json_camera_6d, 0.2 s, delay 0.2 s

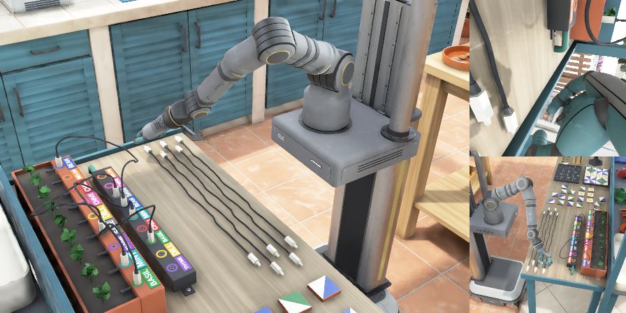R -255 -49 1539, -37 26 89, -85 29 -44, 13, tips 14 21 90, 14 57 91, 6 36 62. Base. Camera 841, 0 -84 -54
{"arm": {"position": [-0.255, -0.049, 1.539], "rotation": [0.375, 0.920, -0.115, -0.849, 0.292, -0.440], "gripper": 0.013, "thumb": [0.014, 0.021, 0.090], "index": [0.014, 0.057, 0.091], "middle": [0.006, 0.036, 0.062]}, "base": [0.000, 0.000, 0.000]}

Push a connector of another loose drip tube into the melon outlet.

{"arm": {"position": [-0.259, -0.031, 1.558], "rotation": [0.402, 0.910, -0.103, -0.825, 0.311, -0.472], "gripper": 0.014, "thumb": [0.014, 0.021, 0.090], "index": [0.014, 0.057, 0.091], "middle": [0.005, 0.036, 0.062]}, "base": [0.000, 0.000, 0.000]}
